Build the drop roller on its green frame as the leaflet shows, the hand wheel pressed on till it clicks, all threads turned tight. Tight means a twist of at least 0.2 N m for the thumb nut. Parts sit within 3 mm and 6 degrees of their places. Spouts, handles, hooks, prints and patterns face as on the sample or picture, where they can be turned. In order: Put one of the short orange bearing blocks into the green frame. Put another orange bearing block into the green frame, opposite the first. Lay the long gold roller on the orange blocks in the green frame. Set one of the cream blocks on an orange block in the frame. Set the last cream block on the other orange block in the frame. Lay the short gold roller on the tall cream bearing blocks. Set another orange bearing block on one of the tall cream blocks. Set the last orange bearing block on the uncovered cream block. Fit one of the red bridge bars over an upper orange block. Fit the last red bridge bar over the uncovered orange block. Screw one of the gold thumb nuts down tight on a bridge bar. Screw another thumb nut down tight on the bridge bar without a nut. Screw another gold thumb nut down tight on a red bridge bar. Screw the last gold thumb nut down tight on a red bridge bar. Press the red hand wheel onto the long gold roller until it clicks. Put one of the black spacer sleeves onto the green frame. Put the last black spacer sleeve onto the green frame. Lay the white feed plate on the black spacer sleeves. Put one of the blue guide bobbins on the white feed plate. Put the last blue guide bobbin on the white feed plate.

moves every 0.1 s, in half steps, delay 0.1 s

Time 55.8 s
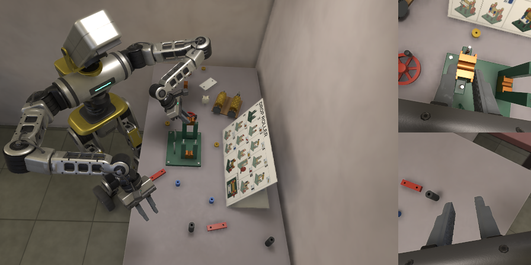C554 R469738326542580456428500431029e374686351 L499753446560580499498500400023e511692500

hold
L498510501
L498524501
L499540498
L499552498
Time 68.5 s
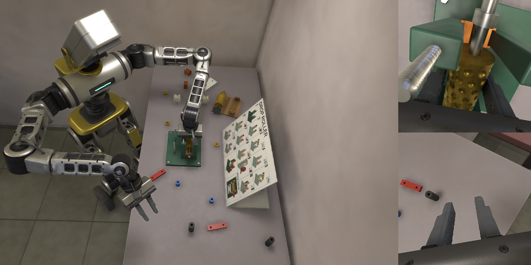C554 R469738326542580456428500431029e374686351 L501780430500600499400500502048e512704499

hold
hold
hold
hold
L500492497490500500500
L501484494480500501500
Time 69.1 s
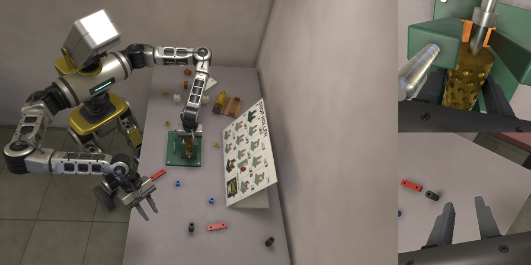C554 R469738326542580456428500431029e374686351 L500780430500600499400500502048e512704499

L501482494477500500500
L501484494480500501500
L501490494487500500500
hold
hold
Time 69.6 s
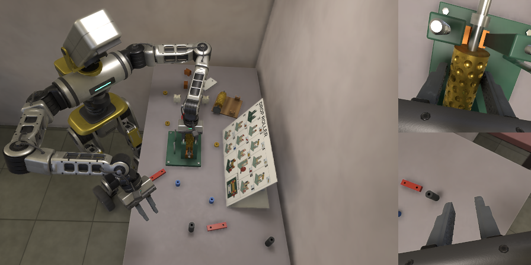C554 R469738326542580456428500431029e374686351 L501776428500599483400500502048e512704507

L498500501500500500460
L498500501500500500460
L500500500500500500460
L500500500500500500490
L500496497498500501490
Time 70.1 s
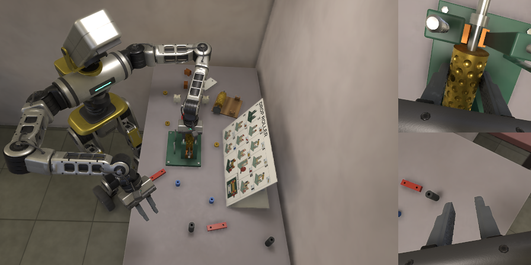C554 R469738326542580456428500431029e374686351 L501777429500599484400500502042e512704507

L502494499497500500490
L502494499497500500500
hold
hold
hold
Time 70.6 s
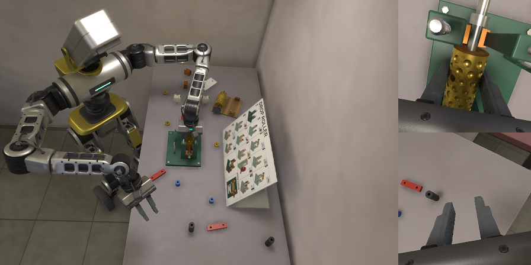C554 R469738326542580456428500431029e374686351 L501777429499599484400499502042e512705507

hold
L500488500509500498500
L500482500519500498500
L499476498523500500500
L497476500521500501500
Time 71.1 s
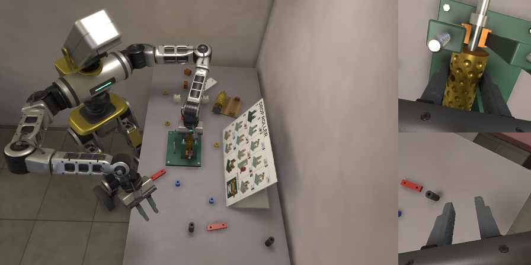C554 R469738326542580456428500431029e374686351 L501776429500600492400500501042e512704504

L498474501
hold
hold
hold
L497494500503500500500
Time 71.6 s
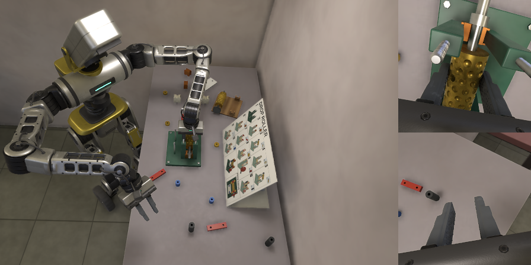C554 R469738326542580456428500431029e374686351 L501773429500600499400500501042e512702499

L497496500
L497498500
L499500498
L499502498
L498504501
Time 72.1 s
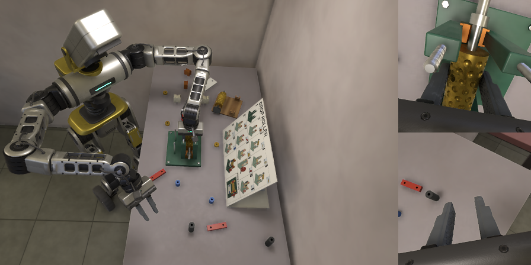C554 R469738326542580456428500431029e374686351 L500775428499600500400499501042e512702498

L498504501
L498502501
L498502501
L498504501
L500504500
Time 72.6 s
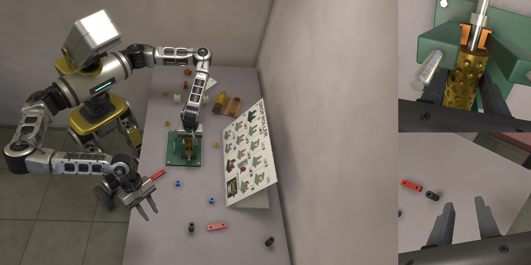C554 R469738326542580456428500431029e374686351 L500778429499600500400499501042e512704498

L500502500
L500508500500500500510
L498506501500500500507
L498496501
hold
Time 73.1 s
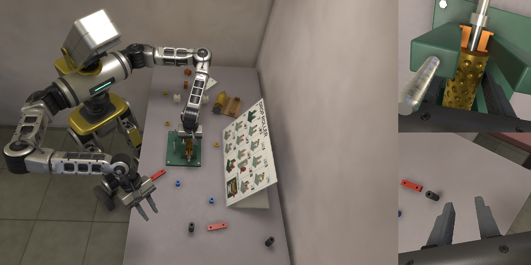C554 R469738326542580456428500431029e374686351 L500780428500600499400500501049e512705498

hold
L500502503
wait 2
L500490500
L500476500
L500452500
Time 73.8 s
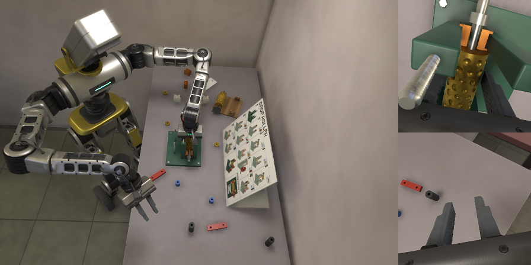C554 R469738326542580456428500431029e374686351 L500779428499600500400499501049e512704498

L500430500
L500410500
L497400500
L499402498
L500410500e493458503
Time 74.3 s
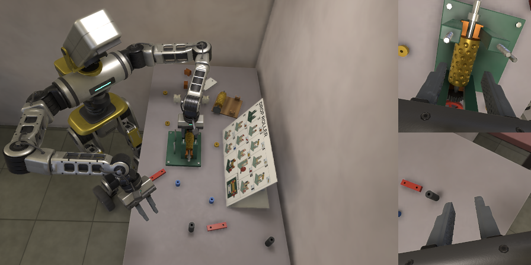C554 R469738326542580456428500431029e374686351 L500759428500600499400500501049e511697500

L500424500
L500440500
L500460500
L500476500
L500490500
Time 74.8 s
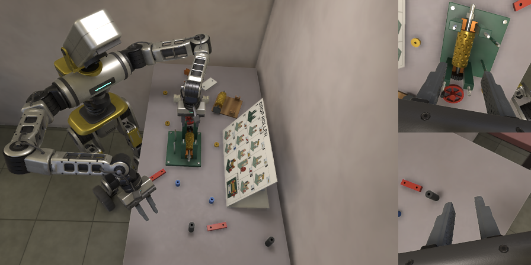C554 R469738326542580456428500431029e374686351 L500740429500600500400500501049e510689501

hold
hold
B500500499
B498500492
B496500480
R497500500 B493500465
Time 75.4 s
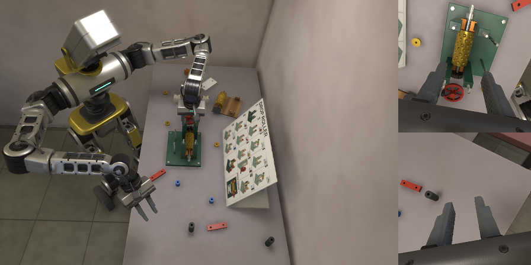C554 R468738326541580456427500432029e373686351 L500739428499600500400499502049e510689500

R496500498 L497500497 B490500452
B488501441
R497498500 B486501433
B485501428
B485501427
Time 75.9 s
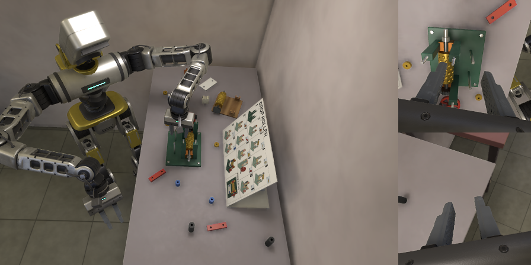C554 R436738318532580449416500446029e348686361 L487739412499600500402499521049e510689480

B486501429
R500500500 L500500500 B487501433
B488501441
B490501452
R503500500 B493500465
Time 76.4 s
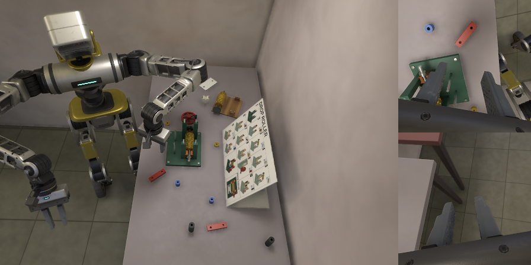C554 R391738317518580442405500470029e316686381 L464739395500600500411500545049e504689455

L503500500 B496500479
R504502499 L503500500 B500500490
L504500502 B505500487
L502500499 B512500471
B518499454
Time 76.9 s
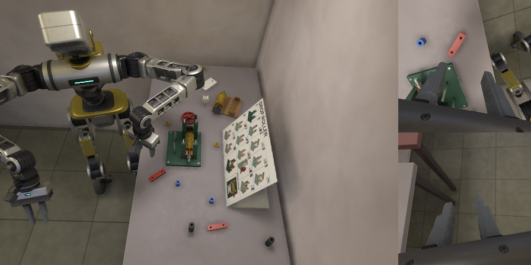C554 R377737318513580441402500478029e308686388 L457739390499600500415500552049e501689447

R495502497 B523499442
B525498436
B524498437
B521499445
L498500501 B516500459
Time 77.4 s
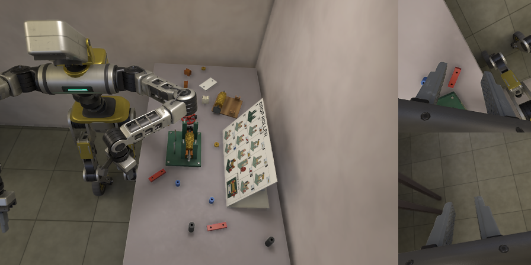C554 R345738311501580440400500499029e292686394 L437739365499600500428499569049e493689411

B509500476
L503500503 B503500494
R504498502 B500500506
B501500513
L502500499 B503500519
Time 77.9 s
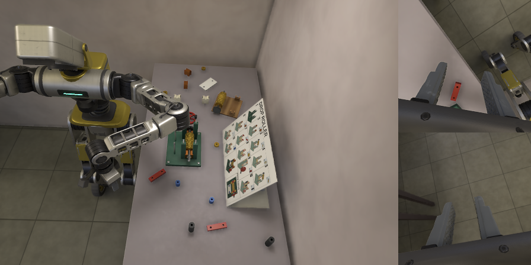C554 R333738310497580440400500506029e287686396 L429739357500600500433500574049e488689398

B504500526
R502500499 L503500500 B504500533
B505500539
B506500545
R502502499 B507500550
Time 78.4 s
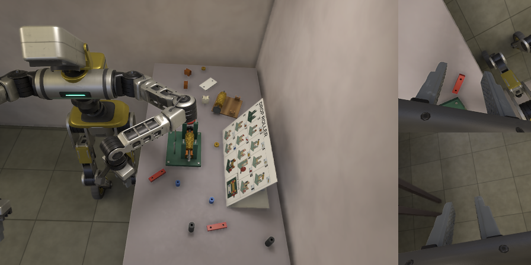C554 R350737303503580440400500496029e295686384 L441739360499600500425500567049e495689408

B508500556
B508501561
B509501566
L501500502 B509501570
B510500573
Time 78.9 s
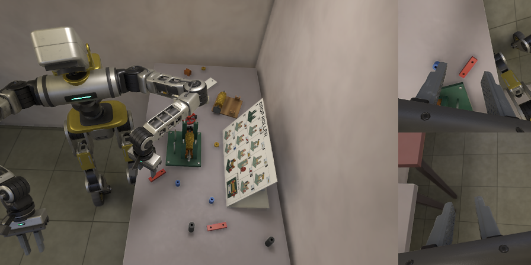C554 R386738296516580442403500474029e315686363 L462739371499600500413500549049e505689429

B510500576
B511501579
R503500500 B511501582
L503500500 B511501584
B511501585
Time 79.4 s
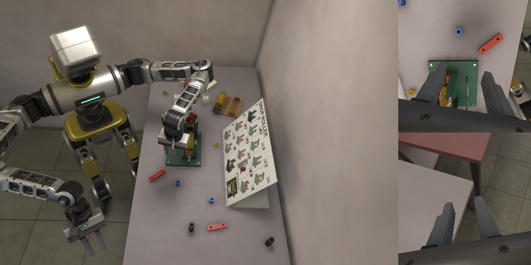C554 R436738298532580449415500448029e348686342 L487739392499600500402499522049e511689460

B511501585
B511501585
B511501585
B511501584
B511501582
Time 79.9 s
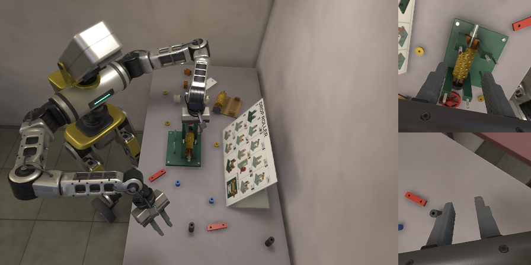C554 R487738317546580461436500423029e390686331 L506739422500600500401499490049e507689495

B511501579
B510500576
B510500573
B509501570
R499498498 B509501566
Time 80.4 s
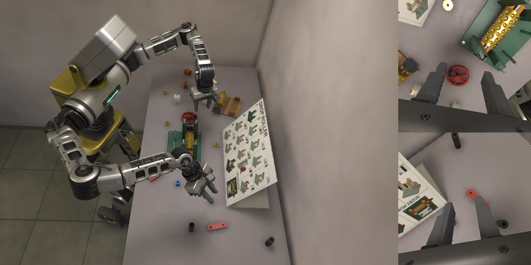C554 R526738348555580476461500408029e429686333 L514739454500600499408499461049e494689524

B508501561
L499500498 B507500556
B506500551
B506500545
R499500498 B506500539
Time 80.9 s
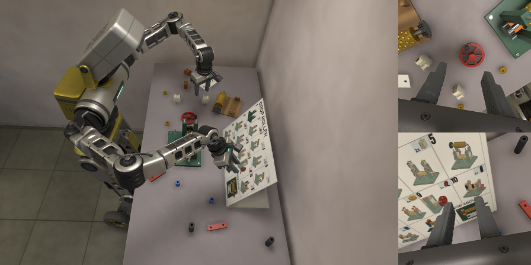C554 R549738378559580489482500402029e458686342 L513739479500600499419499442049e478689543

B505500532
B503500526
R499500498 B502500519
B501500513
R500500497 L500500497
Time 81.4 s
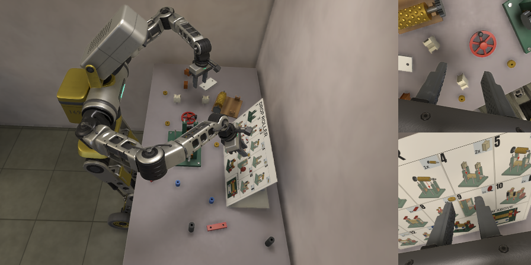C554 R558738395560580496494500400029e472686349 L511739492500600499426499433049e469689551

hold
hold
hold
hold
L504494505500498500500
L508492514500494500500
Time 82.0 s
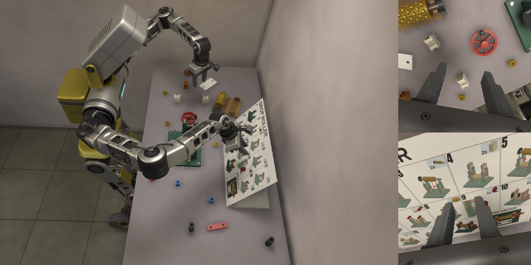C554 R558737396560580497495500400029e472686349 L511739492500600499427499432049e468689551

L519508531500484500500
L528530547500474500500
L532552556500464500500
L536568558500454500500
L531580552500448500500
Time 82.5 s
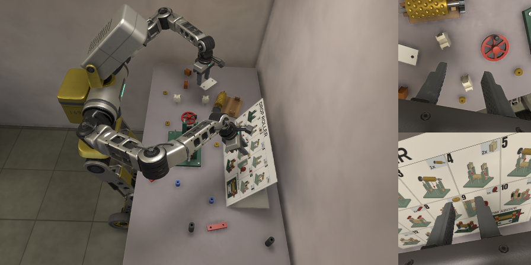C554 R558738396560580497495500400029e472686349 L516744501500600499440499420049e466692554

L527588543502446499500
L518588529502452499500
L512582518502460499500
L506570511500470500500e506518498
L502556506500480500500
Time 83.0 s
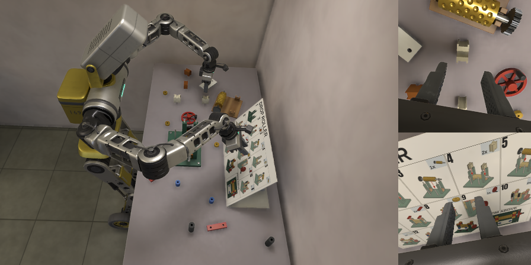C554 R558738396560580497495500400029e472686349 L523767511500600500482500402049e466701556

L501538502500488500500
L500522500500494500500
L500508500
L500502500
hold
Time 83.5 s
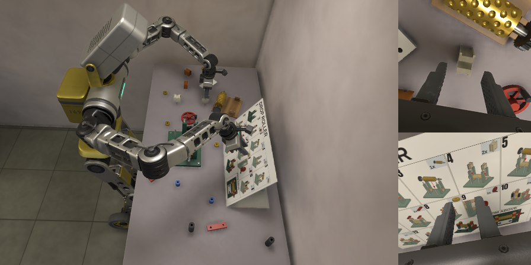C554 R558738396560580497495500400029e473686349 L523776512500600500492500400049e467703555

hold
L499512498500498500500
L499526498
L499540498500496500500
L500546500
L498540501
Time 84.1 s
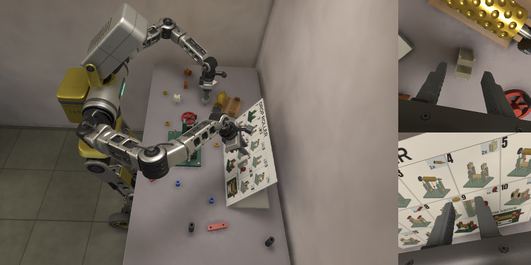C554 R558737396560580497495500400029e473686349 L523781512500600500494500400049e468706554

L500526500
L500512500
hold
L500500500
L500500500500500500460
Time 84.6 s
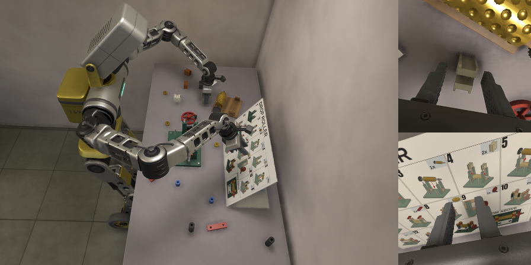C554 R558737396560580497495500400029e473686349 L523787512500600500495500400049e469708554

L500500500500500500460
L500500500500500500460
L500500500500500500490
L500500500500500500490
L500500500500500500490
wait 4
L500488500
L500472497
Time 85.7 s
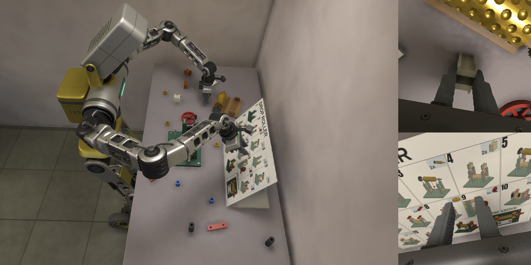C554 R558738396560580497495500400029e473686349 L523787512500600500495500400022e469708554

L499448493
L496428488
L492414473
L486410457e504458492
L481418438501498502500
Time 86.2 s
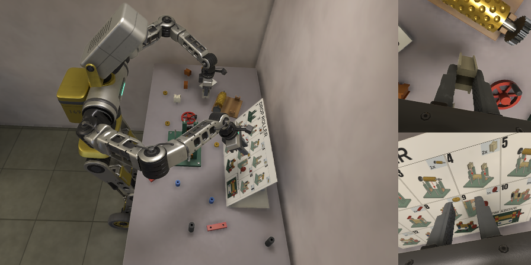C554 R558738396560580497495500400029e473686349 L521770508500600500495500400022e467703555

L476428425
L474438416500498500500
L471446410
L470454406500498500500
L469462404
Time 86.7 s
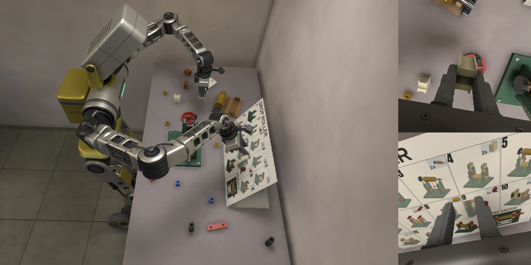C554 R558737396560580497495500400029e472686349 L514752486500600500496500400022e473693547

L469466404498498501500e532470438
L470468401
L470472401500498500500
L470476401
L473486409
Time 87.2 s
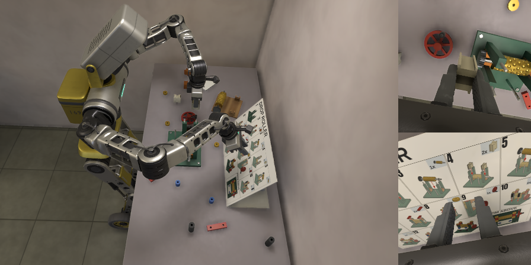C554 R558738396560580497495500400029e472686349 L506744460500600501498501400022e481686530

L476500422
L484520451
L494536479
L499534496
L500524500
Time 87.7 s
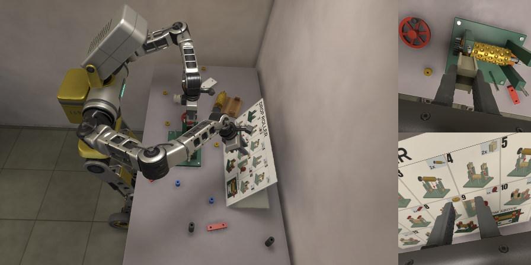C554 R558737396560580497495500400029e472686349 L501747446500600500498500400022e486686516

hold
hold
L501500502
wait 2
L497502500
L496504498
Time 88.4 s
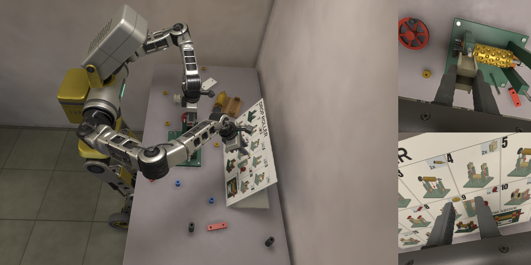C554 R558738396560580497495500400029e472686349 L501750446500600500498500400022e486687516

L497506500
L500506500
L500508500
L500510500
L500510500
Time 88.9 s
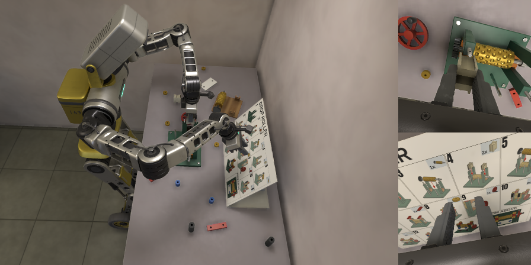C554 R558738396560580497495500400029e472686349 L501752446500600500498500400022e487688516

L500510500
hold
L500502500
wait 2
L500510500
L500522500
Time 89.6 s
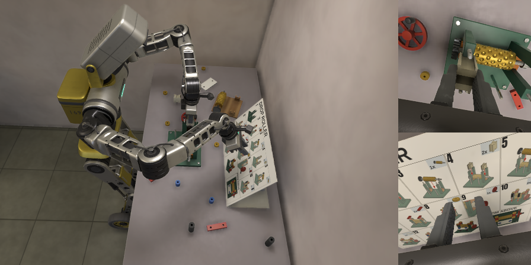C554 R558738396560580497495500400029e472686349 L501753446500600500498500400022e487689516

L500538500
L500548500
L500552500
L500548500e505520493
L500538500e503514495
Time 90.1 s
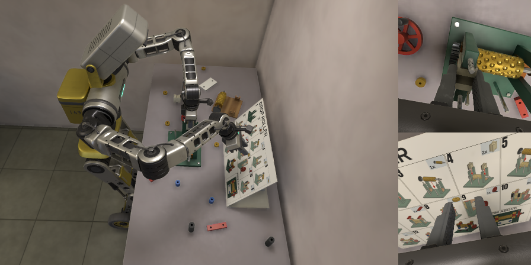C554 R558738396560580497495500400029e472686349 L501763446500600500498500400022e488694516

L500528500e502508496
L500520500
L500514500500500500510
L500508500500500500507
hold
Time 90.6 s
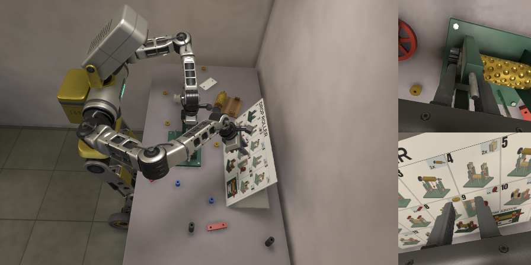C554 R558738396560580497495500400029e472687349 L501771446500600500498500400032e489697515

hold
hold
hold
R499490498 L500488500500500500507
R496478498 L500472500500500500513
R487458493500500503500 L500444500
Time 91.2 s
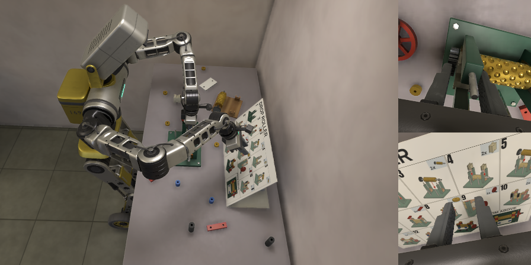C554 R558736396560580497495500400029e472686349 L501770446500600500498500400042e489697515

R473444483499502506500 L498422501500500500507
R455440469498502507500 L500404503
R439444456496502508500 L496402511
R427452448496502511500e449476456 L486434547500502500500
R422460447497504512500 L475476587
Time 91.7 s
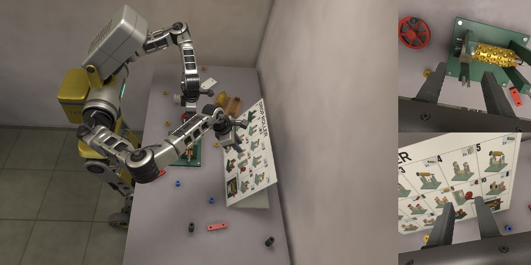C554 R547722389556583495494498400029e465681343 L500747448500600500498500400049e486687517

R419468447497504512500 L470504606
R417474444497504512500 L468516608501502502500
R416480440497502512500 L470522606501504502500
R415484442496502511500 L469526605501504502500
R422486447496504511500e443510464 L470530603500504500500
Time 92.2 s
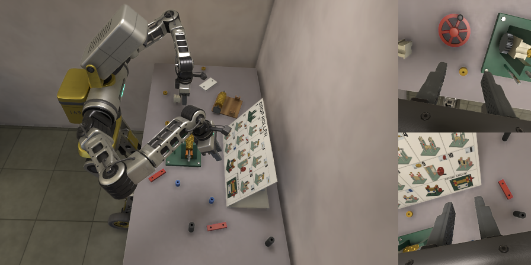C554 R525714373547588491491495401029e450680331 L493750476500600500496500400049e475688543

R427492451498502510500e445512470 L472534602
R442502459498502507500 L472542599501502502500
R457512468497502505500 L471548595501504502500
R475514482 L476558586
R488514492 L481566572
